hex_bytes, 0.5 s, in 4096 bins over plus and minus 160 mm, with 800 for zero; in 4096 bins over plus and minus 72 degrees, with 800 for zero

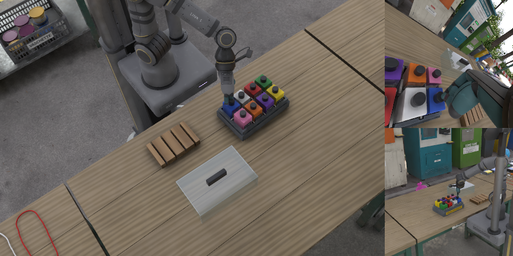R 8 1173 808, 1 100 -2, -9 -2 -100, 0, tips 18 37 67, 15 36 103, 5 37 63. Base. Camera 1285, -9 85 51, 99 10 0

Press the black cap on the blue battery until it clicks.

7E57E7808800800800FFF8008008007F782A804800800800800800800
